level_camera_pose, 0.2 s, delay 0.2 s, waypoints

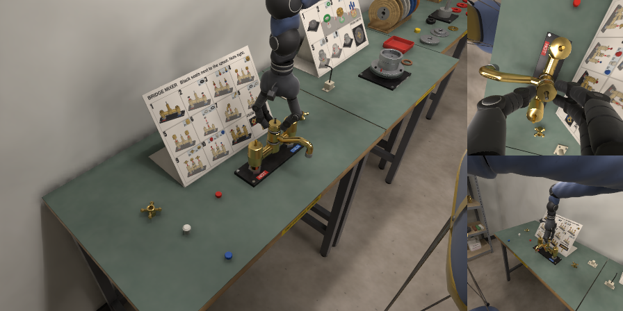R 125 689 875, -1 100 0, -89 -1 46, 30, tips 0 -27 176, 15 26 178, -15 25 178. Camera 844, 0 69 73, 100 0 0
R531672469499600500411499546030t500500500i500500500m500500500

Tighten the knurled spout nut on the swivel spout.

R532672469499600500401499516039t500497500i500505500m500504500
